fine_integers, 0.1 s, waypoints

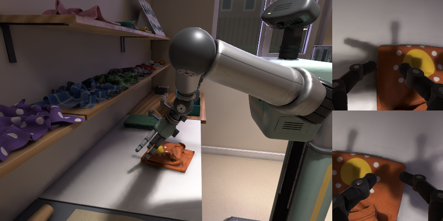R 519 -83 863, 55 3 -84, 4 -100 -1, 31, tips 0 -25 145, 23 102 129, 0 24 146, -23 103 129. L 537 56 861, 53 -14 -83, -24 -97 1, 31, tips 0 25 145, 23 -101 131, 0 -24 147, -23 -102 129. Base. Camera 364 789 1268, 15 -93 -32, -99 -17 2
51908,-8275,86317,-29938,-565,-8906,3099,0,-2484,14493,2303,10243,12939,0,2385,14642,-2303,10274,12897,53703,5606,86063,29116,-3563,8731,3063,0,2480,14484,2303,-10082,13083,0,-2353,14671,-2303,-10244,12939,0,0,0

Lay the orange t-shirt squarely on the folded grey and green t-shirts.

53638,-8520,86380,-29904,-596,-9200,3047,0,-2496,14499,2303,10210,12970,0,2494,14673,-2303,10230,12921,55469,5325,86128,29066,-3598,8939,3196,0,2496,14479,2303,-10292,12879,0,-2424,14680,-2303,-10213,12993,9,-19,0
